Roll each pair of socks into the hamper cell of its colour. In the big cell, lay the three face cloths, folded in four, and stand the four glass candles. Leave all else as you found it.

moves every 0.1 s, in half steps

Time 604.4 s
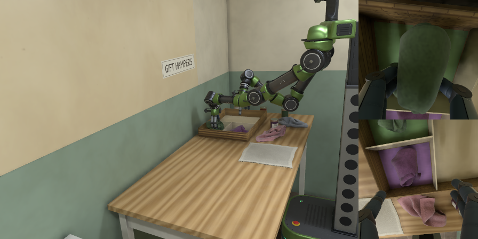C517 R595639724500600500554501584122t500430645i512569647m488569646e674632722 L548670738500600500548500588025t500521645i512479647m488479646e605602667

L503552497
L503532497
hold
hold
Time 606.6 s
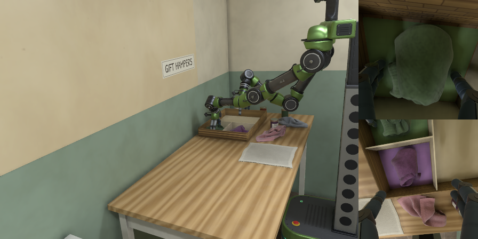C517 R595639724500600500554501584122t500430645i512569647m488569646e674632722 L548676738500600500548500588124t500571645i512432647m488428646e604600667

hold
hold
hold
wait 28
L503482497
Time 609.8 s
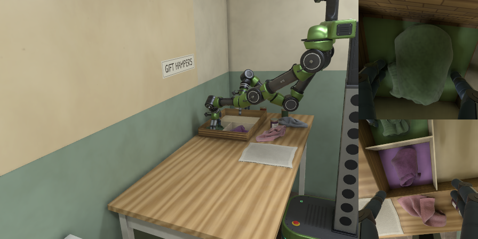C517 R595639724500600500554501584122t500430645i512569647m488569646e674632722 L548676738500600500548500588122t500571645i512431646m488431646e604600667

L503464497
L503440497
L503420497
L502408493
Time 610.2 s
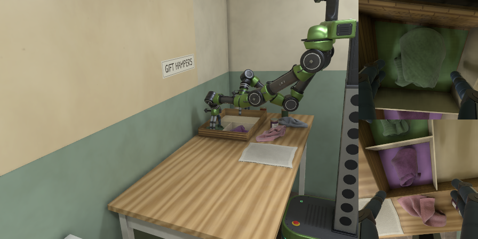C517 R595639724500600500554501584122t500430645i512569647m488569646e674632722 L548666738499600500548500588122t500571645i512431646m488431646e606603666

L501404487
L497408474499494498500
L494410462499490498500
L493414452499486498500
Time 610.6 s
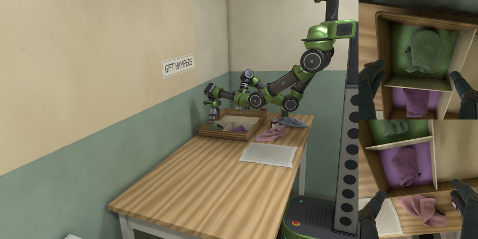C517 R595639724500600499554501584122t500430645i512569647m488569646e674632722 L547652734500600500545500589122t500571645i512431646m488431646e606606664

L491416446500486500500
L493418444498486501500
L491420444498486501500
L492432450500488500500
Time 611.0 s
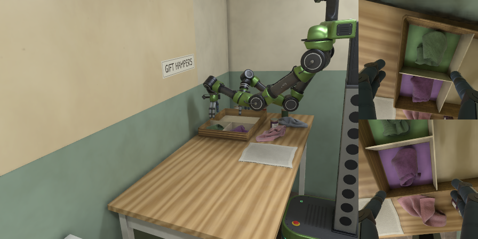C517 R595639724500600500554501584122t500430645i512569647m488569646e674632722 L546639725499600500538500592122t500571645i512431646m488431646e606608660

L495448460500490500500
L497466474
hold
hold
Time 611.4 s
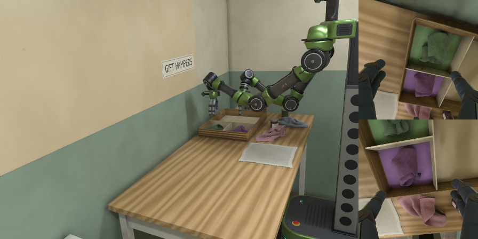C517 R595639724500600500554501584122t500430645i512569647m488569646e674632722 L545634721499600500535500594122t500571645i512431646m488431646e605609658

hold
hold
R511498501500508500500t500505500i500496500m500495500 L517498487500494500500t500495500i500505500m500505500
R519496503500516500500t500513500i500488500m500487500 L534500474500486500500t500487500i500512500m500512500
R533494507500528500500t500512500i500488500m500488500 L560500454500476500500t500487500i500512500m500512500
